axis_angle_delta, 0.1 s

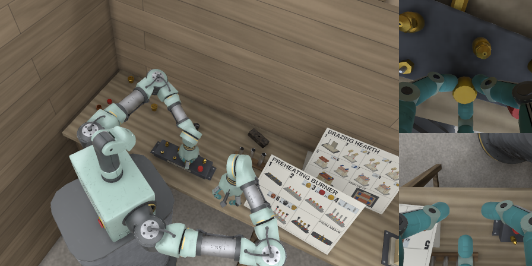R 374 -219 1112, 0 0 -100, 0 100 0, 41, tips 0 -29 147, 25 14 147, -25 14 147. L 409 80 908, 2 1 -100, 98 -19 2, 19, tips 0 17 146, 15 -9 146, -16 -9 146. Base. Camera -100 -503 2232, 40 42 -81, 81 -58 10

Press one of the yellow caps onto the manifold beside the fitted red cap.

right position: 0.1 0.0 0.0; rotation: -0.61 0.79 0.08 0.1; gripper: 4.1; index: 0.0 0.0 0.1; middle: 0.0 0.0 0.1
left position: 0.0 0.0 0.0; rotation: 0.49 0.87 -0.02 0.2; gripper: 0.5; thumb: 0.0 -1.4 -0.7; index: -1.8 0.9 -1.0; middle: 1.9 1.2 -1.1
base: 0.0 0.0 0.0
